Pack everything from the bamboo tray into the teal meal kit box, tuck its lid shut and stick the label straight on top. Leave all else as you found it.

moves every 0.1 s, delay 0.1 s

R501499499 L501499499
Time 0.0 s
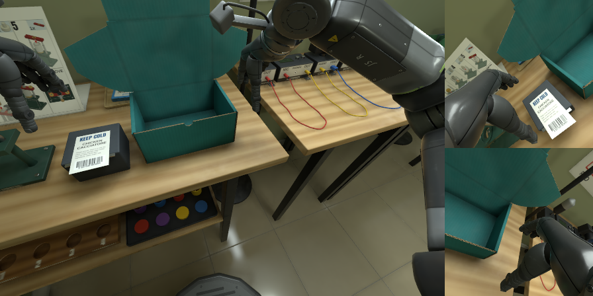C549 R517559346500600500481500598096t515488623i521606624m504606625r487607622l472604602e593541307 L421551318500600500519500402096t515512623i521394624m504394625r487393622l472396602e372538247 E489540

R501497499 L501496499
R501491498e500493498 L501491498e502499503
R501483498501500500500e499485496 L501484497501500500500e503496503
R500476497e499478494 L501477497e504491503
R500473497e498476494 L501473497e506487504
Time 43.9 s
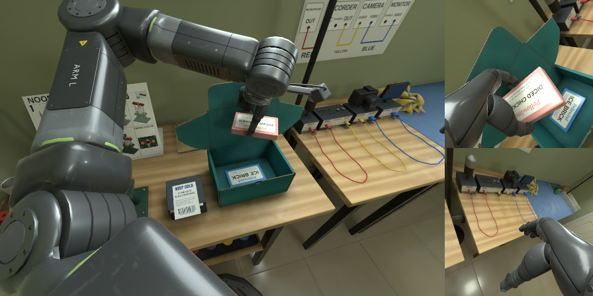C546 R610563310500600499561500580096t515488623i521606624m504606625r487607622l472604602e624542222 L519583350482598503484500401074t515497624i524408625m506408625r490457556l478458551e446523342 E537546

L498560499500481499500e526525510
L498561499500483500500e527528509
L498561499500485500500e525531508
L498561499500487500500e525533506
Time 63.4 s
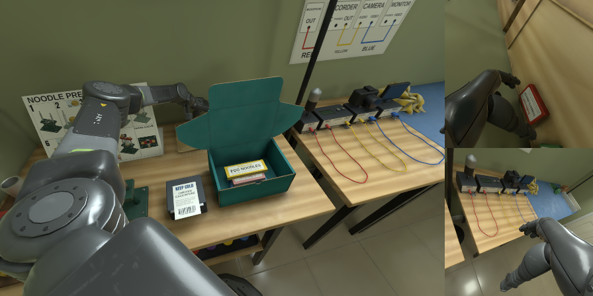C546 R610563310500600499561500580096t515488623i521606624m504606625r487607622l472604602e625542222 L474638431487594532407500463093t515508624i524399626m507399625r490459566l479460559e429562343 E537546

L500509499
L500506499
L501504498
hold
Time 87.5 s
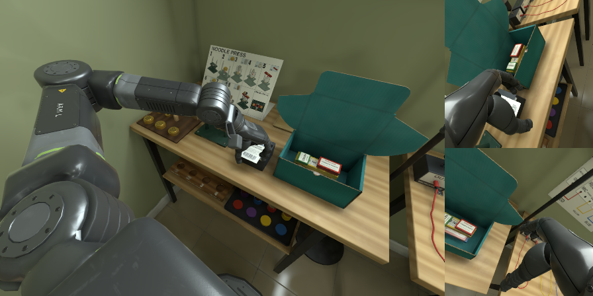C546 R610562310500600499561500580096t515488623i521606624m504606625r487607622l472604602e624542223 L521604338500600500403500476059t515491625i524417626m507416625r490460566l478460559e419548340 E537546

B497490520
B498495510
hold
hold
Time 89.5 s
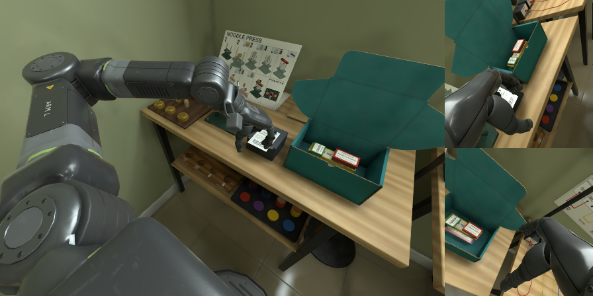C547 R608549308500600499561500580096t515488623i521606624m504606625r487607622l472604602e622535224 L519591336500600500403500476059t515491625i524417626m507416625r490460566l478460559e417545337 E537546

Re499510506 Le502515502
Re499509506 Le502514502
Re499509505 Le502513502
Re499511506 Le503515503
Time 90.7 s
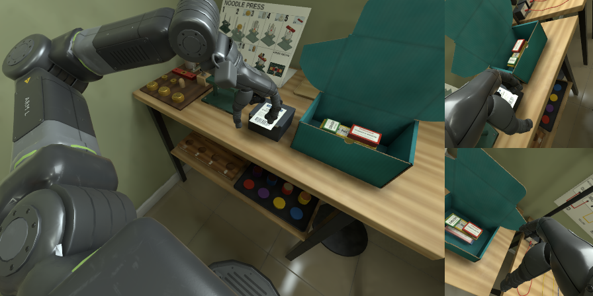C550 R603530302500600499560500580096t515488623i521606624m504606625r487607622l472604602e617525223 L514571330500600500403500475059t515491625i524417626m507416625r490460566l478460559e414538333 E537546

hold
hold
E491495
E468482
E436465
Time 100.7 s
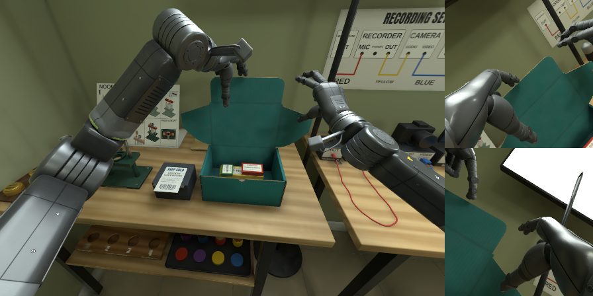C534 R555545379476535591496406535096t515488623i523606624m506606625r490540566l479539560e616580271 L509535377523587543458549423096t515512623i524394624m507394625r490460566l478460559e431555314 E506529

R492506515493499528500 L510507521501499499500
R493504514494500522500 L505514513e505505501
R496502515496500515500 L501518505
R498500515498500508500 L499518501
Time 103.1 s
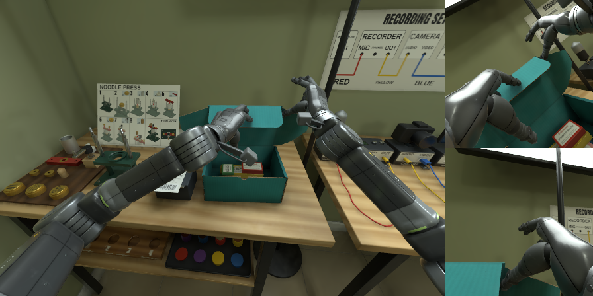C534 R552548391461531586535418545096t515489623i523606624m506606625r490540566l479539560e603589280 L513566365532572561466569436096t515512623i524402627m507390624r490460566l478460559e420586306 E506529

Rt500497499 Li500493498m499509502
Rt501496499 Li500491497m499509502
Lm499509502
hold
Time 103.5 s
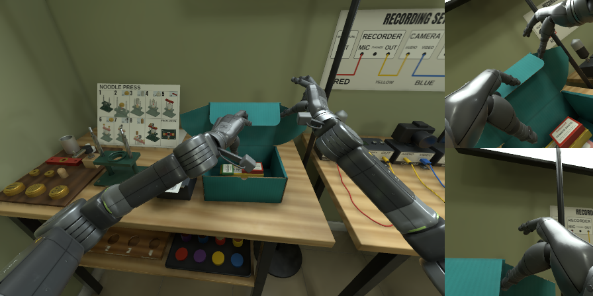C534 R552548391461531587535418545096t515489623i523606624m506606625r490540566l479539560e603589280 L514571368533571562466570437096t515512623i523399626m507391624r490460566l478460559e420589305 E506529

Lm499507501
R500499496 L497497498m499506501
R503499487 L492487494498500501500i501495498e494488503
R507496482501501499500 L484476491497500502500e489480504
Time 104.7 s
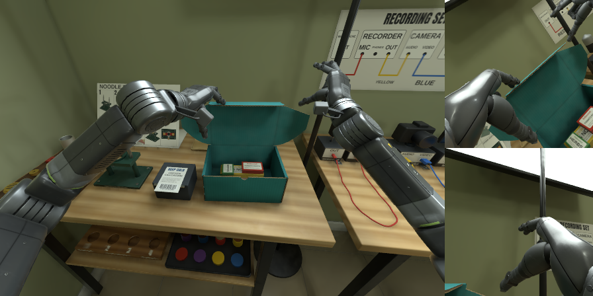C534 R569538393474524593535412533096t516488623i523606624m506606625r490540566l479539560e605586279 L491551367528580553463560429096t515512623i524398626m506396626r490460566l478460559e406571304 E506529

R532532510507508497500 L452504523514489488500
R531535509506508497500 L451509531518486484500
R526533508505507497500 L450511535521485483500e487543474
R516527508504506498500 L452511537522485483500
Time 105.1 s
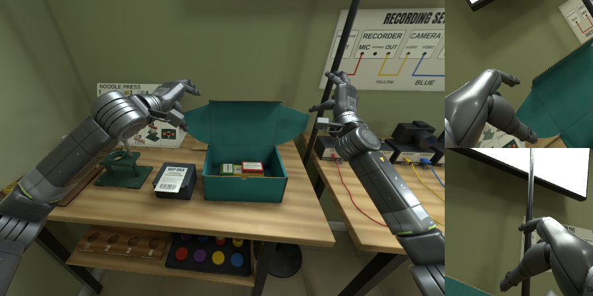C534 R581548398484517597534408522096t516488623i523606624m506606625r490540566l479539560e598598278 L474550376531567567480574435096t515512623i524398626m506394625r490460566l478460559e396580296 E506529

R502519508 L455511539522485482500
R491513508501503500500 L462512543522485482500
R486507508 L469512546521485482500
R487504506 L480514543519486485500
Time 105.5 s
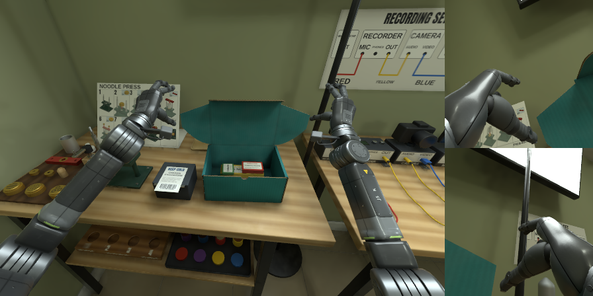C534 R584557401490514598533407517096t516488623i523606624m506606625r490540566l479539560e584607280 L456553392528538588510590458096t515512623i524398626m506394625r490460566l478460559e401599289 E506529

L494513534514489488500
R499498499 L508513523509493493500
L516509514
L516506507
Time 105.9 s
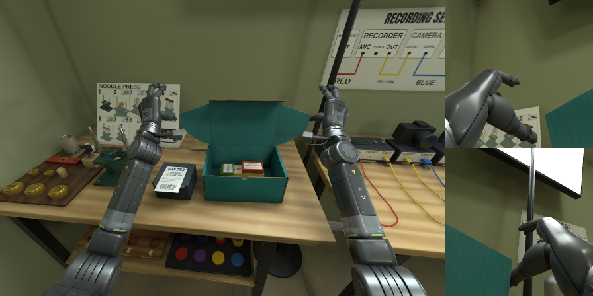C534 R581558403491514599533407517096t516488623i523606624m506606625r490540566l479539560e578608281 L450556405520517596529593477096t515512623i524398626m506394625r490460566l478460559e431614291 E506529

L510501503501499499500
hold
hold
hold
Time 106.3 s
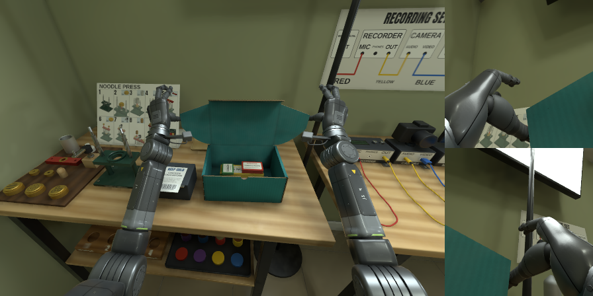C534 R581558403491514599533407516096t516488623i523606624m506606625r490540566l479539560e578608281 L455558409519514597531593481096t515512623i524398626m506394625r490460566l478460559e441615291 E506529

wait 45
R499498498 L500499498
R496498493 L502498493
R493497487 L505498487
R491498483 L507498482
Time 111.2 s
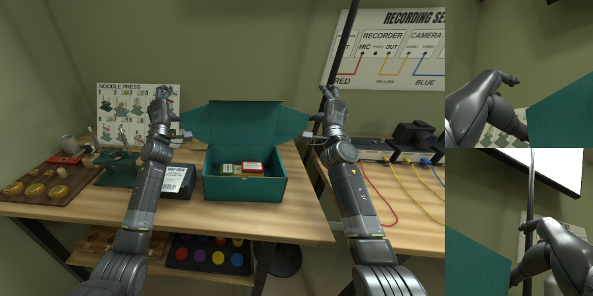C534 R580558402491514599533407516096t516488623i523606624m506606625r490540566l479539560e579608281 L455558408518514597531593481096t515512623i524397625m506394625r490460566l478460559e441615291 E506529

R491498481 L508498480
R492499481 L506499480
R491499479e515505487 L506498479e490507490
R489499475e516506484 L508499474t504501500
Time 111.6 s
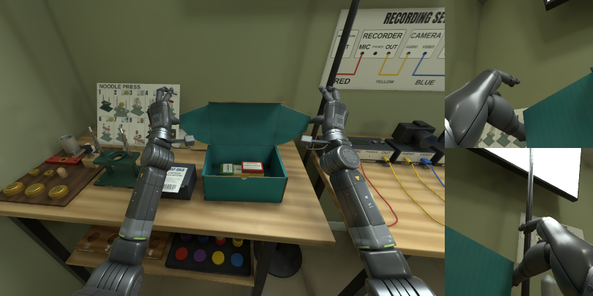C534 R577558396491514599533407516096t513489623i523606624m506606625r490540566l479539560e584610276 L458558402518514597531593481096t512511623i524397625m506394625r490460566l478460559e439618288 E506529

R485499471t504498500 L511499470t506502500
R480499470t506498500 L516499468t507502500e497512485
R478500473500499501500t507497500 L519499470499501499500t508502500
R479501482497495503500t506497499 L519500480496505497500t507501500
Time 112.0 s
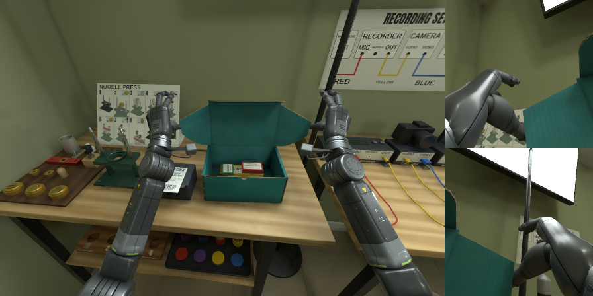C534 R573558386491514599533407516096t512490623i523606624m506606625r490540566l479539560e590613270 L461558392518514597530593481096t512512623i524397625m506394625r490460566l478460559e435622283 E506529

R482502491494490505500t504497499 L517502489493510495500t506501500
R485503498491486507500 L515503497490513493500t504500500
R487504501489484507500 L513503500488515493500
R488502502488484507500 L511503502487516494500t501500500
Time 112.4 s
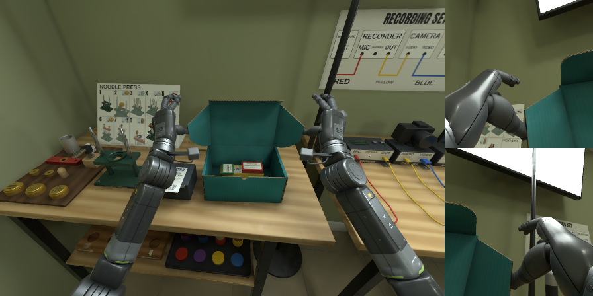C534 R566559382479520596536410527096t517487623i523606624m506606625r490540566l479539560e596611268 L468560386530521593532590470096t518513623i524397625m506394625r490460566l478460559e429622282 E506529

R490502503487484506500t500499500 L509503503487516495500
R491501505487484505500t501500500 L508502504487516496500
R493500507486484504500t501500500 L507500506486516496500
R494500507486484504500 L507500507485516497500t502500500
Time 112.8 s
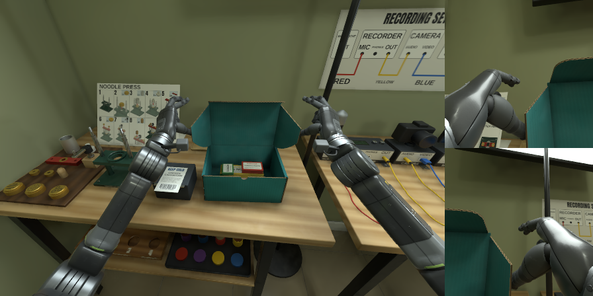C534 R561561383460531586535418546096t515487623i523606624m506606625r490540566l479539560e608598268 L472562387547531582531582451096t516512623i524397625m506394625r490460566l478460559e416613287 E506529

R494499507486484503500 L507499507485515498500t502500500
R493499506486486502500t503500500 L507499505487514500500
R493499505487488501500 L506499504488513500500
R493499504489489500500t504501500 L506500503489511500500t504501500
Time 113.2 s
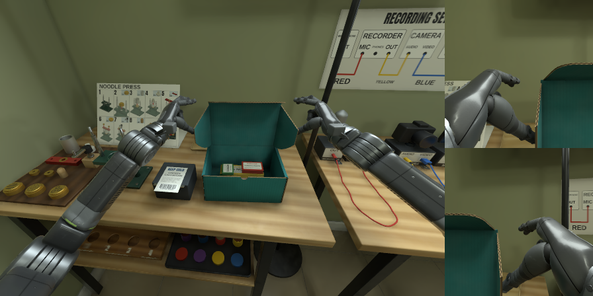C534 R557562385441545567525431568096t514487622i523606624m506606625r490540566l479539560e617578270 L476563389565545562519569430096t515512623i524397625m506394625r490460566l478460559e405599292 E506529

R494499503491491500500 L505499503491509501500
R494499502493493500500 L505499502493507501500
R494500502493494499500 L504499501494506501500e495478507
R494500502493494499500t504500500 L505499501493506501500e496480506
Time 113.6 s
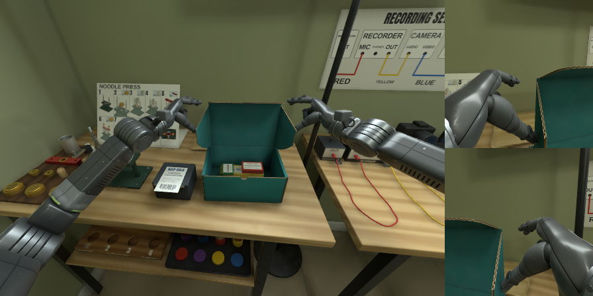C534 R555563387434551554517439578096t515488622i523606624m506606625r490540566l479539560e618556272 L478564390570552548509561421096t515512623i524397625m506394625r490460566l478460559e400589295 E506529

R496499503493494498500e474433509 L505499502493507502500
R495500503491492497500t503500499e466443513 L506500503491509503500
R493500504490490496500t503498499e461454515 L509500503490510504500
R490501504488488494500t503497498e457466520 L512500503489512506500
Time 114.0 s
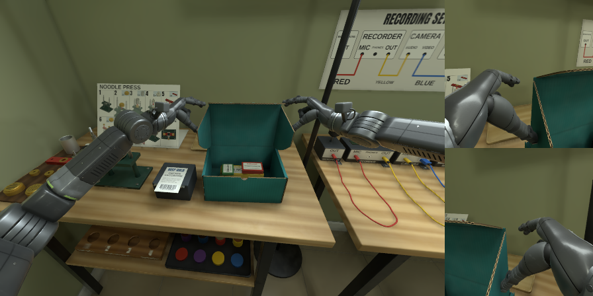C534 R553564388430557542507447585096t516487622i523606624m506606625r490540566l479539560e610533276 L481565392573559535499552415096t516513623i524397625m506394625r490460566l478460559e400581298 E506529

R487502504487487493500t503497499e458481523 L514501503488513507500t502500500
R484501504487486492500t502497499e462494522 L516499503488514509500
R482501503487486491500e465505524 L518500502489514510500
R482499499489489491500e473506519 L519497497491512509500t503498500
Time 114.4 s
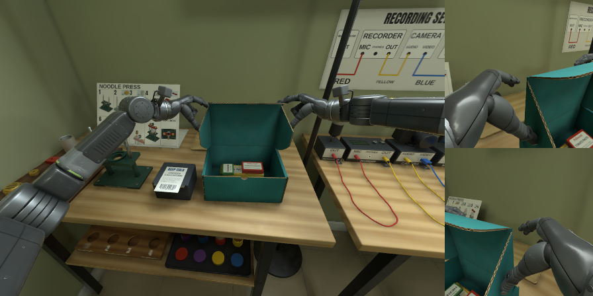C534 R549565389430569519487461591096t515485620i523606624m506606625r490540566l479539560e595523283 L485566392571569512479537409096t515514622i524397625m506394625r490460566l478460559e407573304 E506529

R483498494492492493500e483504511 L518497492494508507500
R487500483499496496500e507498495 L513498481500504504500t505498501
R491501472506499498500e530495480 L507499471507501502500t501498501
R495504466513500499500e545502473 L502504467513500500500
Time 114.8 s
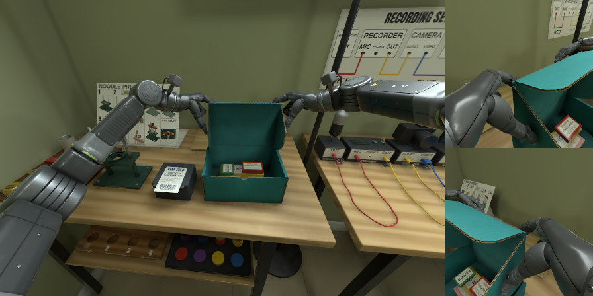C534 R542565387436577503473473592096t515483620i523606624m506606625r490540566l479539560e589524287 L492566389564576498465527411096t515512622i524396625m506394625r490460566l478460559e413568307 E506529

R496506468517500500500t503500500e547515473 L500506469516500499500t504499500
R498509474519500500500e544528478 L500510474518500499500
R499512478520500500500e541539481 L500512477520500499500
R499514479521500499500e538550483 L500514479521500499500t503500500i500497499
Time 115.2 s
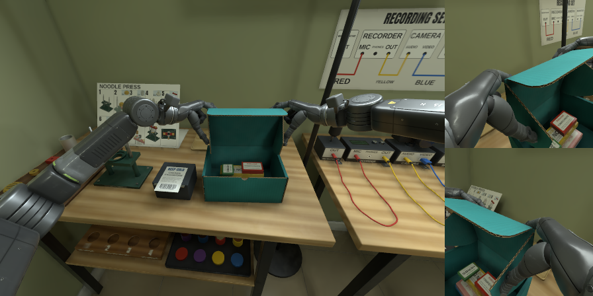C534 R541568377436575519472455585096t516483619i523606624m506606625r490540566l479539560e607528277 L492568379565575513465544418096t516512623i524396625m506394625r490460566l478460559e402575301 E506529

R499515479521500499500i501500500e533558483 L500515479521501499500
R502513479514496500500e523544486 L498514478513505499500t503500500
R504511479504491501500 L495512479504510499500t502500499
R505509481497485501500t500500501 L493510482496515500500t502500499
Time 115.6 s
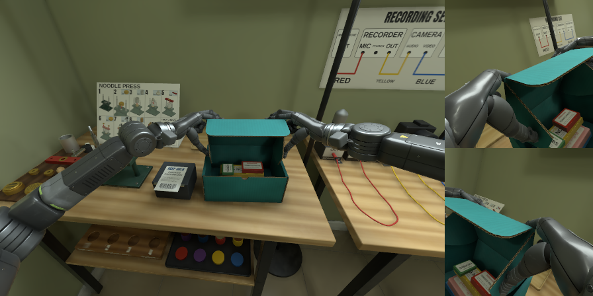C534 R541572369437569536470436571096t517483619i524606624m506606625r490540566l479539560e619545270 L491573372566569530464564432096t517512623i524393624m506394625r490460566l478460559e394582293 E506529

R506509485494481500500 L491509487494518501500t502499500
R506509489493480499500i499500500 L492507490493519501500t500497501
R507509491493481498500t499503502 L493507491494519501500t500498501i500501500
R505509490493486498500t499504502i499499500 L495507490494515502500t498501501
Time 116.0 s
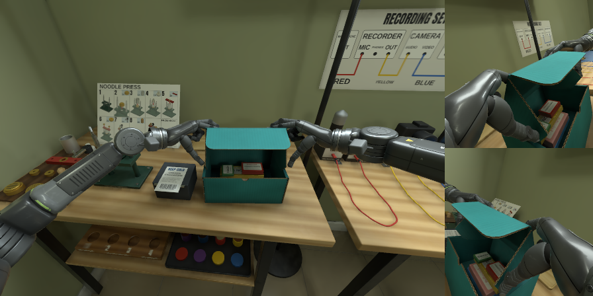C534 R543576363431570518455440566096t516483620i524607624m506606625r490540566l479539560e619546271 L489577366569571511449559438096t519511622i524393624m506394625r490460566l478460559e393582292 E506529

R504507489493491498500t499504502 L496506488494510502500
R502505490495496499500i500496501 L498504490495505502500t499502500i500503501
Lt498501500
Ri500496501 Li501504502
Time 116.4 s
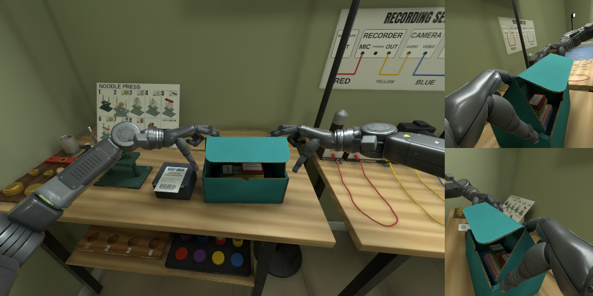C534 R544580359431573502445446564096t516487623i523607623m506606625r490540566l479539560e617545273 L487580362568573495439553441096t517512623i523392623m506394625r490460566l478460559e394584292 E506529

hold
Ri500496501 L500499499
Ri500494502 Li500504501
Ri500492503
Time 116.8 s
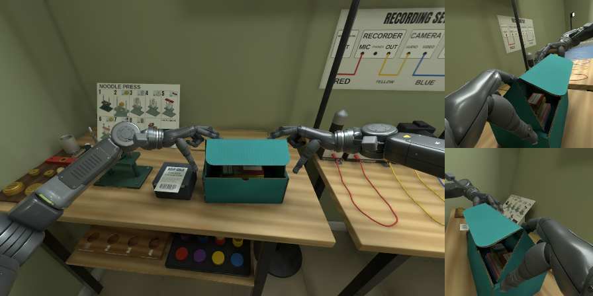C534 R544580359431573501445447564096t515488623i523606624m506606625r490540566l479539560e617545273 L487580362568573494439553441096t515512623i524394624m506394625r490460566l478460559e395584293 E506529

Ri500491503 L501499498
Ri500492502 L501499499
Ri500493502 L501499499
Ri500493501
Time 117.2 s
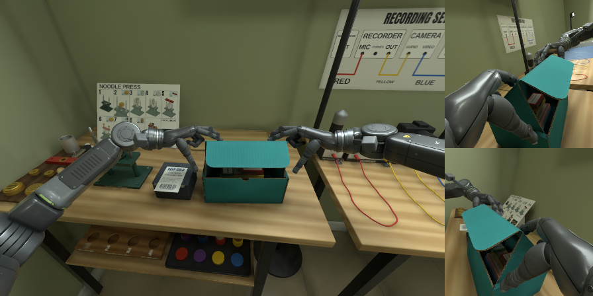C534 R544580359431573501445447564096t515488623i524601625m506606625r490540566l479539560e617545273 L487581361568573494438553441096t515512623i524396625m506394625r490460566l478460559e395584293 E506529

Li500498500
hold
Ri499494502 L500498499
L497491504501499500500
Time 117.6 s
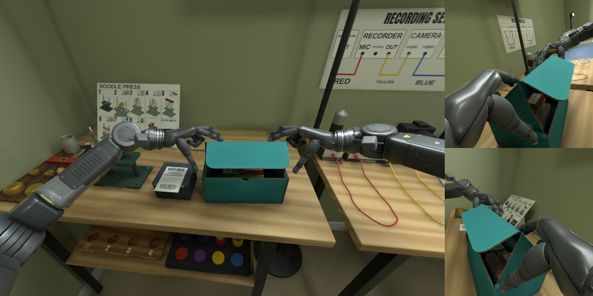C534 R544580359431573501445447564096t515488623i524599626m506606625r490540566l479539560e617545273 L487581361568573494438553441096t515512623i524394624m506394625r490460566l478460559e395584293 E506529

Ri499493502 L493481509502499500500
L495470509504497499500
Ri500495501 L501462502507494499500
Ri500496500 L511455492510491498500
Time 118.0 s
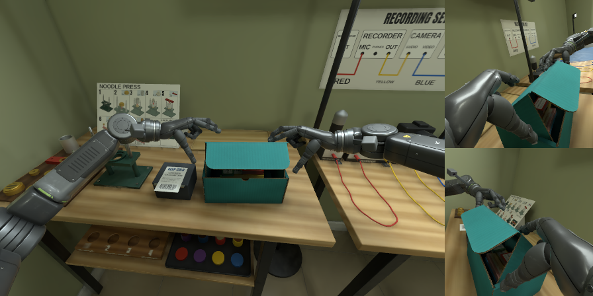C534 R544580359431573502445446564096t515488623i523598627m506606625r490540566l479539560e617545273 L486573365569573498440555441096t515512623i524394624m506394625r490460566l478460559e395581294 E506529

Ri499497500 L519451484513488498500
Ri499498500 L525458479514487498500e489474498
L528468478515487498500e492475499
Ri500497501 L530478478514488498500e501489503
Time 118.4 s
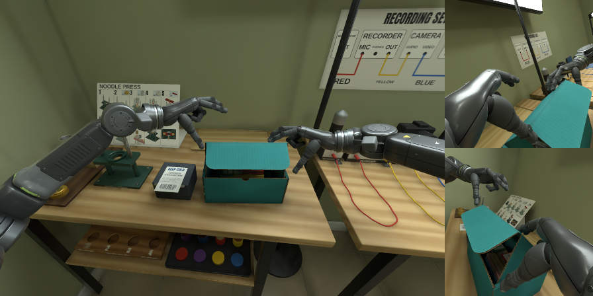C534 R544580359431573501445447564096t515488623i523599626m506606625r490540566l479539560e617545273 L492558361569570518449564443096t515512623i524394624m506394625r490460566l478460559e392574294 E506529

Ri500496501 L532487479514489497500e515514509
L533493480514488497500e530537514
L533497482514488497500e543551515
L535501481516486497500e559563511
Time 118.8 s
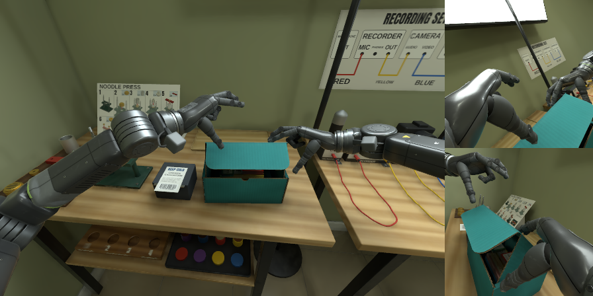C534 R544580359431573501445447564096t515488623i523599626m506606625r490540566l479539560e617545273 L504553354566563540459576449096t515512623i524394624m506394625r490460566l478460559e396576297 E506529

L539509479518483497500e576577500
L539515478519482496500e586583485
L534518481518483496500e576572472
R500501498i499496501 L523521488514487498500e551552469
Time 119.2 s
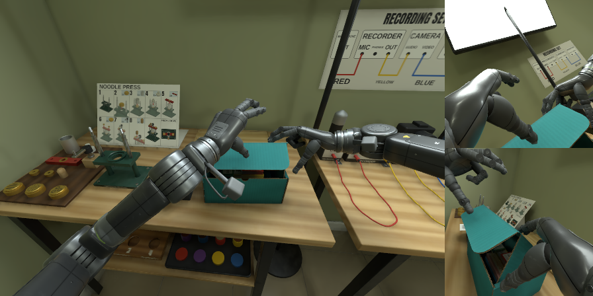C534 R544580359431573501445446564096t515488623i523598626m506606625r490540566l479539560e617545273 L517554347559548565473588460096t515512623i524394624m506394625r490460566l478460559e422603298 E506529

R499502496 L512522496508493499500e523531475
R498504495 L503523504503497500500e505518482
Ri500495501 L499522510e497511487
L499520513e496508491
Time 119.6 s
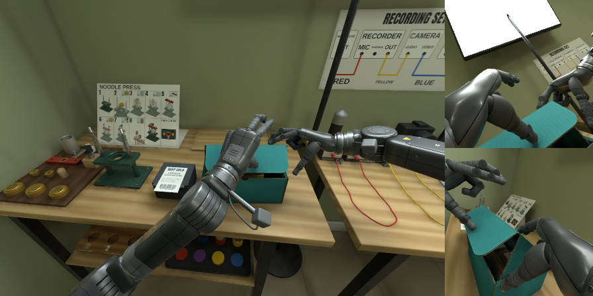C534 R544581358431572501445446564096t515488623i523599626m506606625r490540566l479539560e617545273 L523562346551538577479593468096t515512623i524394624m506394625r490460566l478460559e434618288 E506529

L499518517e497505494
L499515518e498503497
R499499499 L499511518t499500500e499501499
Ri500498500 L499508514
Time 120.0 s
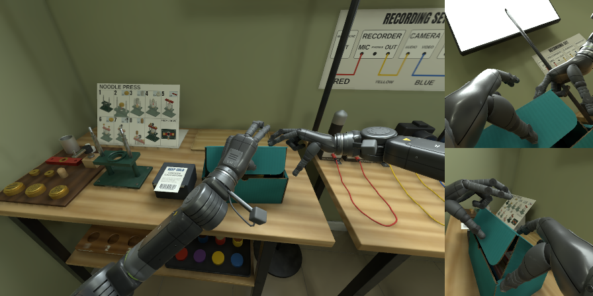C534 R544581358431573501445447564096t515488623i523596627m506606625r490540566l479539560e617545273 L523570353551538577479592468096t516512623i524394624m506394625r490460566l478460559e433620285 E506529

Ri500499500
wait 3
Lt498501500
hold
R498499500
hold
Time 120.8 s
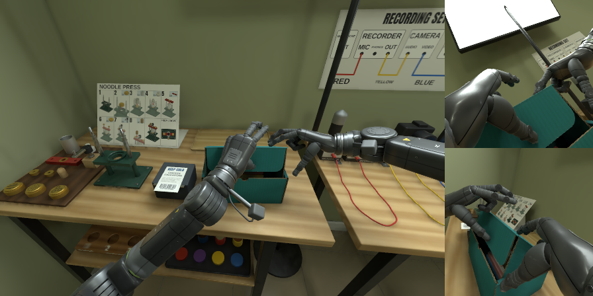C534 R544581358431573501445447564096t515488623i523596626m506606625r490540566l479539560e617546273 L523571355551538577479592468096t516512623i524394624m506394625r490460566l478460559e433620286 E506529

hold
Lt498501500
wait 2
R497501497 L498502499501499500500
R496504495 L497505498501498500500t497500500
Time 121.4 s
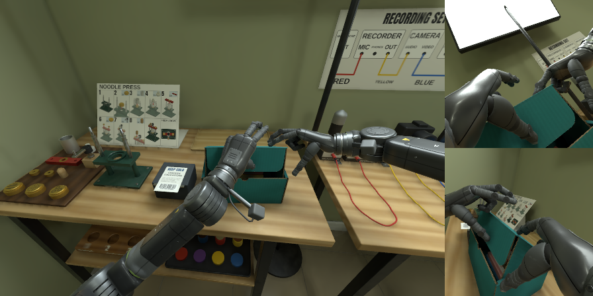C534 R544582358431573501445446564096t515488623i523596627m506606625r490540566l479539560e617546273 L523571356551538577479592468096t516513623i524394624m506394625r490460566l478460559e433620285 E506529

R496508493 L497508498
R497511492 L498508497
R498512491 L499507497
R498513491 L499504495
